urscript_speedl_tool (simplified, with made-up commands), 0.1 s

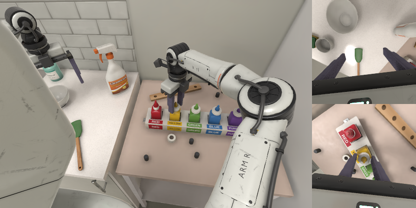R 54 559 465, 0 100 0, 70 0 71, 48. L -397 440 491, 0 100 0, 84 0 55, 128. Base. Camera 1538, -4 76 65, 100 6 0

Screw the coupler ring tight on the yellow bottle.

right: speedl(in_tool([0.000, 0.000, 0.000, 0.01, 0.00, -2.06]), a=5)
right: rq_move(160)
left: speedl(in_tool([0.000, 0.000, 0.000, 0.00, 0.00, 0.00]), a=5)
left: rq_move(0)
set_base([0.000, 0.000, 0.00])
